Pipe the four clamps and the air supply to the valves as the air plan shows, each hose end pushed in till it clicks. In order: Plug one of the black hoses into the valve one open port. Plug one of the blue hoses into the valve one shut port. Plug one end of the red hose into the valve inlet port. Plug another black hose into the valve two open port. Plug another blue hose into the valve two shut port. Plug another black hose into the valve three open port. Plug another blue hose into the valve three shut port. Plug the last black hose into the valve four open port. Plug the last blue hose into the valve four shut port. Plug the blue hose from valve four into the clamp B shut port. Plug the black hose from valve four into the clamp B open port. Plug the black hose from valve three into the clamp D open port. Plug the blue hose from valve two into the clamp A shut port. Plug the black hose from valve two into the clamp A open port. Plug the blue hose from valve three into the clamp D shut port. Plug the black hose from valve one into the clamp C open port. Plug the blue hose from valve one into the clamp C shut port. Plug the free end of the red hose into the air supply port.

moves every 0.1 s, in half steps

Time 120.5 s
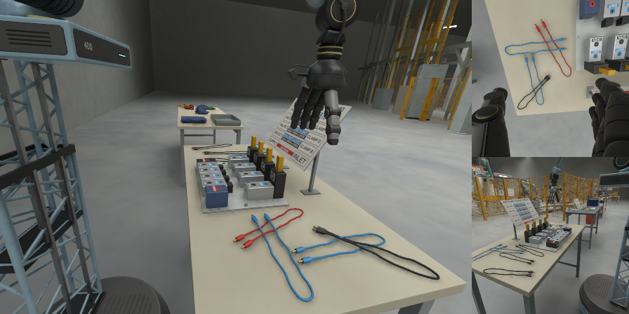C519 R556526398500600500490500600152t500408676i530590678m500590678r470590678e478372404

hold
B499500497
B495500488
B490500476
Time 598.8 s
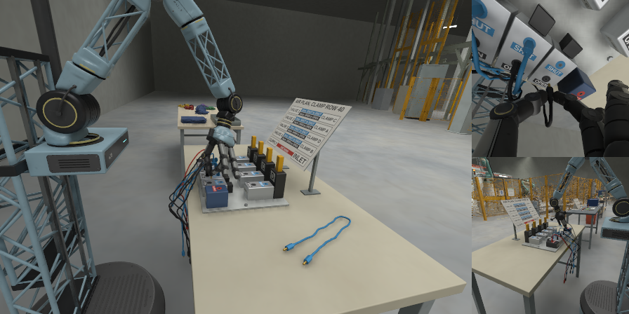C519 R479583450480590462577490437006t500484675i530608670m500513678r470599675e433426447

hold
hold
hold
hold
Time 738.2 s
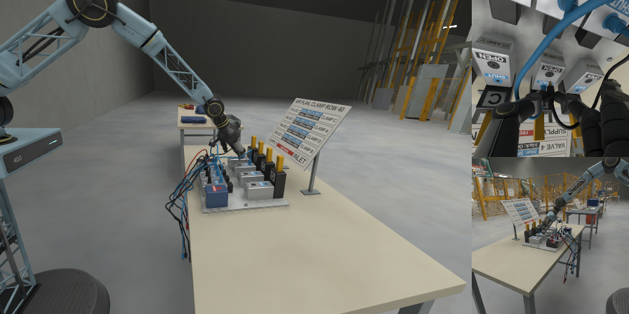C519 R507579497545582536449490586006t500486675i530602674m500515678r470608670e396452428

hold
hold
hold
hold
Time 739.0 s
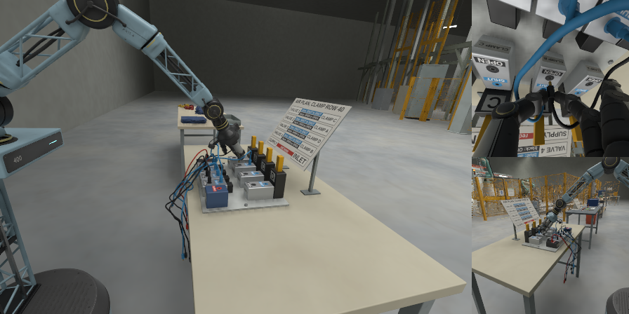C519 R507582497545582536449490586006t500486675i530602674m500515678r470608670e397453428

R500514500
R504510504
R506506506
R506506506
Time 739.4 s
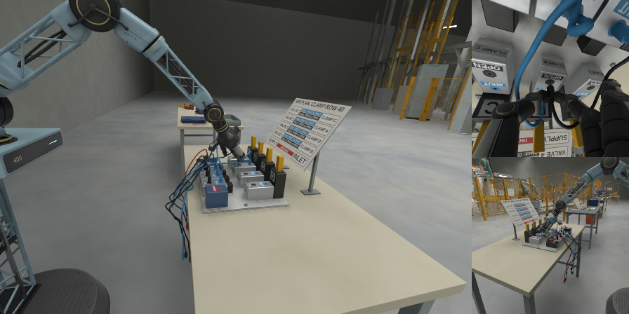C519 R507584497545582536449490586006t500486675i530602674m500515678r470608670e398455428

R506504504
R504504502
R502506502
R500508500
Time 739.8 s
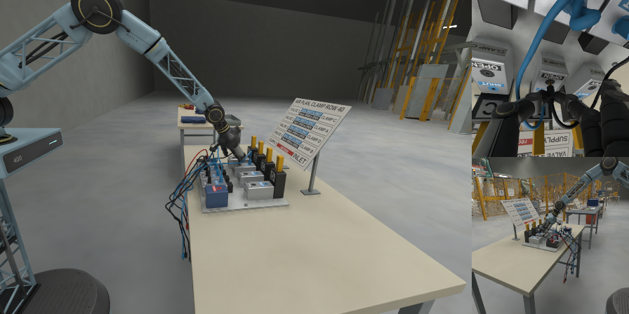C519 R508585498545582536449490586006t500486675i530602674m500515678r470608670e399456429

R498508498
R496510498
R498510498
hold
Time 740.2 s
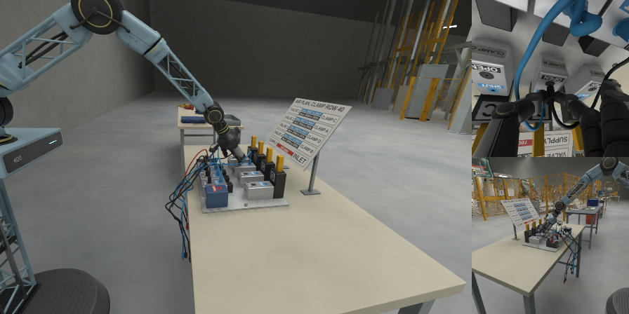C519 R508586498545582536449491586006t500486675i530602674m500515678r470608670e399456428

hold
R500516500
R500524502
R500528502
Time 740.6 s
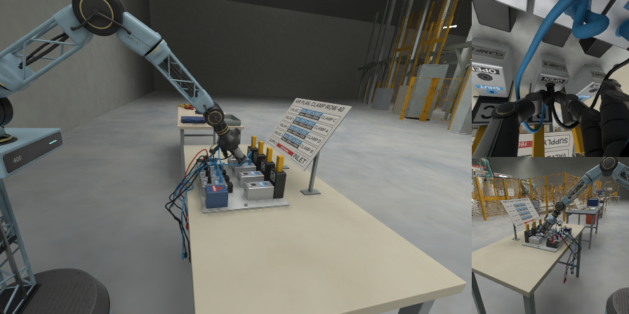C519 R508587498545581536449491586006t500486675i530602674m500515678r470608670e400457429

R498528500
R498532500
R500528500
R496526502
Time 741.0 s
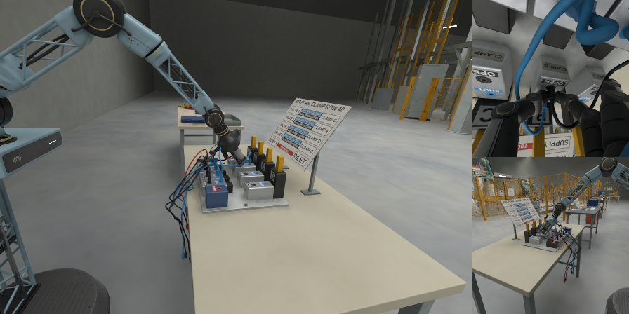C519 R508589498546581536449491586006t500486675i530602674m500515677r470608670e401458429

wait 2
R498516502
R498506502
R498500502
R498496502
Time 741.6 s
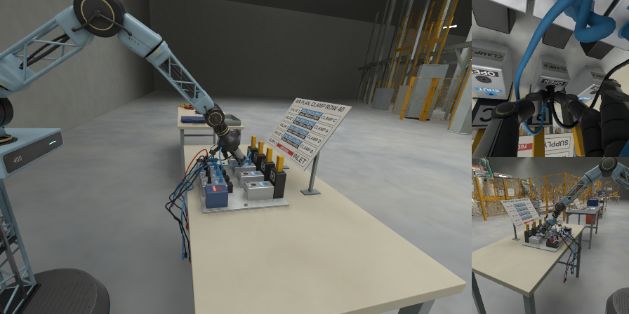C519 R508588498545582536449490586006t500486675i530602674m500515678r470608670e400458429

hold
hold
Rt500528485i500508495m500456473r500502499
Rt500513493m500475487r500505496
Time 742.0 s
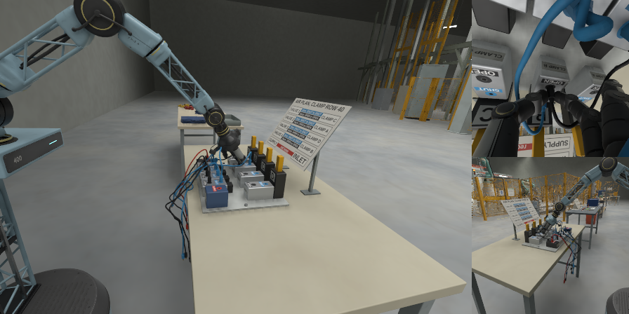C519 R508588498545582536449491586006t500485675i530604673m500515678r470608670e400457429

R498496500t500495499i500515489m500499498r500513490
R498492498498500500500t500489500i500519485m500509500r500513490
R496480496t500490501i500518485m500511501r500512491
R492466493t500490501i500516486m500510501r500506495
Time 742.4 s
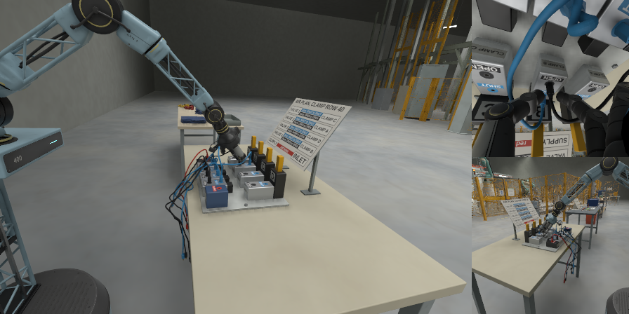C519 R507585498545582535449491586024t500476676i530620661m500523678r470620661e399456430

R485450483t500493501i500511489m500503501r500505495e470460494
R478430471i500510490r500504496e459446483
R467416450i500506493e449436459
R463410426t500499500i500502498e440430442
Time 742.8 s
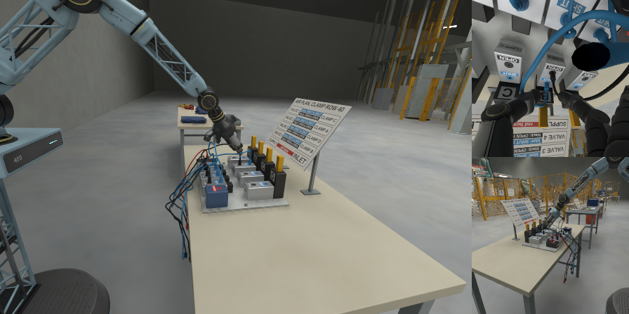C519 R501570489545582535449491586030t500471676i530626655m500524679r470624657e390445425

R456414409498500502500e435432428
R451424399t500502500i500501500e433438424
R451436395t500503500i500501499e430444436
R453446399t500503500i500499500e431450452
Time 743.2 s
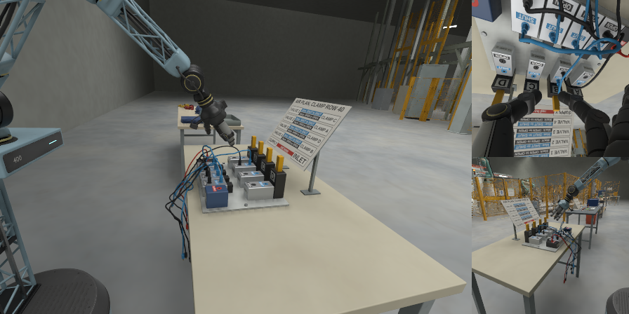C519 R491554468545582534450492586028t500473676i530626656m500524679r470624657e375431410

R463460424502498502500i500499501e447464457
R477474447504498500500e467480460
R490490471
hold
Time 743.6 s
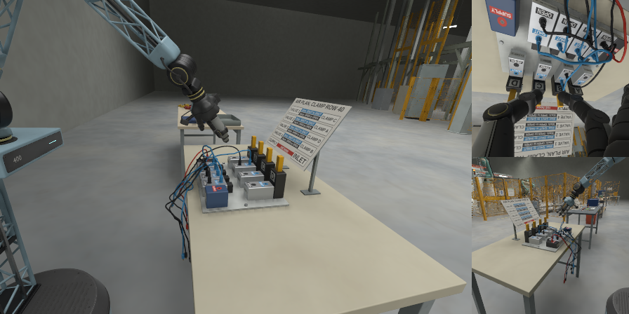C519 R487549458545582536449491585027t500474676i530625657m500524679r470624657e367425403

hold
hold
R486498495496502502500
R467498490490502505500
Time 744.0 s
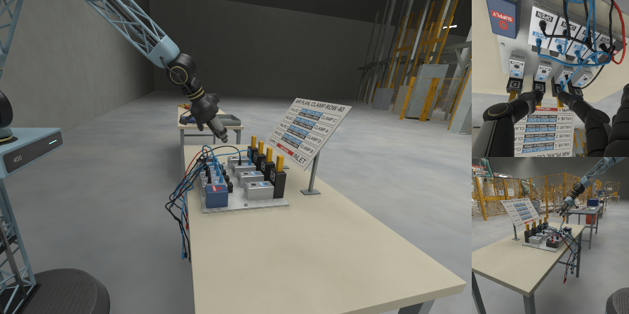C519 R485549458544583534450492586027t500474676i530625657m500524679r470624657e366425404

R439498486486500507500
R416498479485498511500
R394498473481498513500
R378498470477498516500
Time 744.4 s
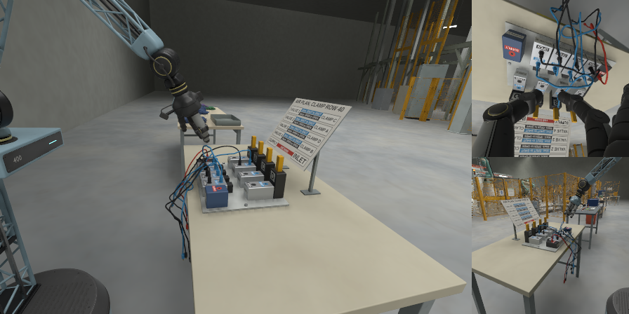C519 R465549453538589524449498586027t500474676i530625657m500524679r470624657e354417410

R370498468477498516500
R372498466477498516500
R376504468477496518500
R382512472477496518500
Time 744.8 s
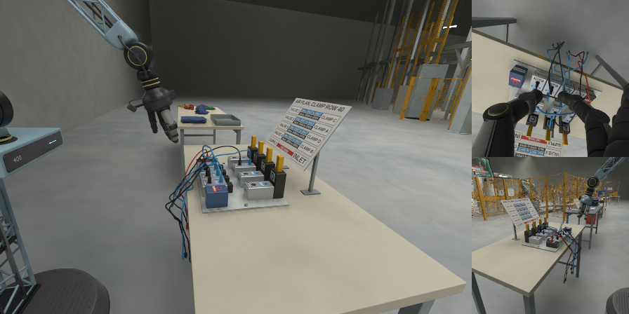C519 R441549447529595512447506584027t500474676i530625657m500524679r470624657e335410417

R400534474481496513500
R418558477485496511500
R443588484491496509500
R463610490496496504500
